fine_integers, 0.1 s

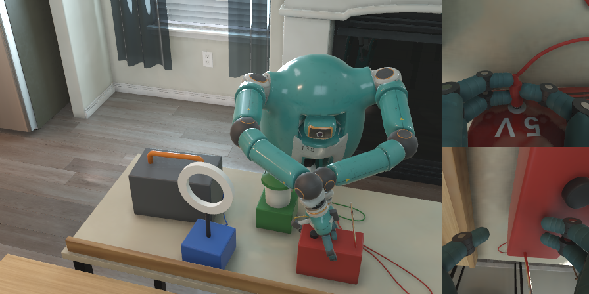R 652 -68 950, 4 34 -94, -100 10 0, 59, tips 0 -39 137, 12 36 135, -12 38 139. L 519 -75 852, 4 0 -100, 39 92 1, 5, tips 0 13 128, 12 -9 130, -12 -10 131. Base. Camera 1704 -395 2019, -83 2 -56, 4 100 -3
65151,-6840,94987,-19234,21206,3330,5934,0,-3932,13719,1152,3644,13492,-1151,3780,13861,51949,-7513,85233,6197,30442,127,535,0,1267,12793,1152,-940,13007,-1152,-1016,13051,0,0,0

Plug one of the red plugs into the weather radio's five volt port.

65382,-7032,93556,-19237,21179,3180,6085,0,-3949,13722,1152,3907,13950,-1151,3773,13869,52972,-7821,85333,6186,30397,114,0,0,-533,11693,1152,573,12069,-1152,684,12051,11,-22,-2
